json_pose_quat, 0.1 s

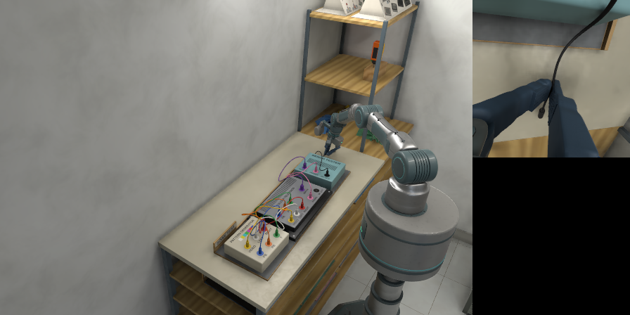R 390 -694 32, 17 -11 -98, 85 -49 20, 2. Base. Camera 282 1364 1325, 26 -79 -55, -95 -30 -2
{"arm": {"position": [0.390, -0.694, 0.032], "rotation": [0.089, 0.863, 0.496, 0.047], "gripper": 0.002}, "base": [0.000, 0.000, 0.000]}

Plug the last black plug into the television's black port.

{"arm": {"position": [0.394, -0.685, 0.022], "gripper": 0.000}}
